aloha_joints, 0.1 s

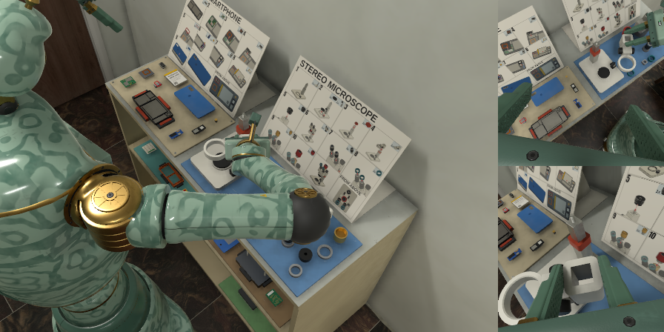R joints 94 55 -122 117 13 -27 -93, 509 -159 204, 63 53 -58, 64 -76 0, 40. L joints 93 54 -50 118 129 -106 -143, 453 175 496, 40 -46 -80, -85 -50 -14, 110. Torso joints 369. Base. Camera -123 -657 1139, 48 37 -80, 61 -79 0
[1.616, 0.937, -0.881, 2.056, 2.258, -1.853, -2.496, 1.00, 1.647, 0.967, -2.129, 2.042, 0.224, -0.466, -1.615, 0.36, 0.369, 0.000, 0.000, 0.000]

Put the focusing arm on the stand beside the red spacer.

[1.615, 0.939, -0.881, 2.056, 2.258, -1.852, -2.497, 1.00, 1.821, 0.846, -2.275, 1.871, 0.214, -0.061, -1.804, 0.27, 0.369, 0.000, 0.000, 0.000]
